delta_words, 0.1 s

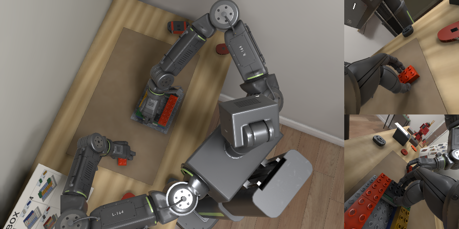R 46 1269 357, 1 100 0, -40 0 -92, 27, tips 13 18 104, 20 57 105, 5 57 105, -9 36 47, -18 35 42. L -64 1315 202, 0 100 0, -100 0 0, 37, tips 13 -14 104, 20 -64 105, 5 -64 105, -9 -34 55, -18 -33 50. Base. Camera 1346, 9 96 27, 100 -10 0

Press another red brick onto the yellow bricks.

R right 2 down 2 near 1 tipaway 0 close 15t502516496i499492498m500492497r500500500l500500500 L down 1 tipaway 0 close 7t500497500i500505500m500505500r500500499l500500500 B500500500
